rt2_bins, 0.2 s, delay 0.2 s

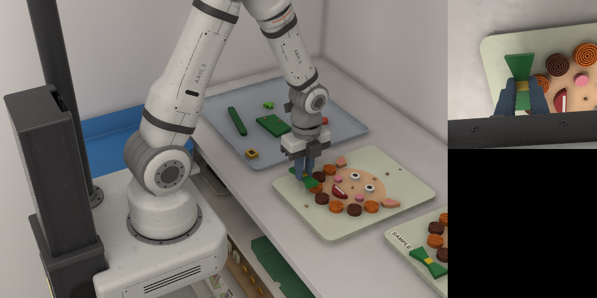R 433 18 900, 0 0 -100, 100 0 0, 16. Base. Camera -240 -937 1808, 35 73 -58, 89 -45 -3

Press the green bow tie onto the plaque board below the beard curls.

0 121 114 123 128 127 130 254 128 128 128
